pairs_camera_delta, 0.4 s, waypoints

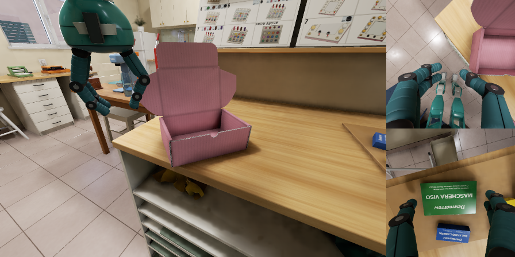R 622 37 358, 14 92 35, -62 36 -69, 126, tips 0 -75 145, 12 74 147, -12 74 147. L -140 -49 274, -5 82 58, 94 -16 30, 34, tips 0 26 146, 12 -25 147, -12 -25 147. Base. Head -13 28. Camera 1067, 0 -88 -47

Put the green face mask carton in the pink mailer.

R: position x=+1 y=+16 z=+9 rotation rx=+0.2 ry=+0.1 rz=+0.0 thumb thumb_x=+0 thumb_y=+0 thumb_z=+0 index index_x=+0 index_y=+0 index_z=+0 middle middle_x=+0 middle_y=+0 middle_z=+0 | L: position x=+0 y=+0 z=+0 rotation rx=+0.1 ry=+0.0 rz=+0.0 grip=-1 thumb thumb_x=+0 thumb_y=+1 thumb_z=+0 index index_x=+0 index_y=+0 index_z=+0 middle middle_x=+0 middle_y=+0 middle_z=+0 | base forward=+0 left=+0 turn_left=+0.0 | head pan=+0.1 tilt=+0.0
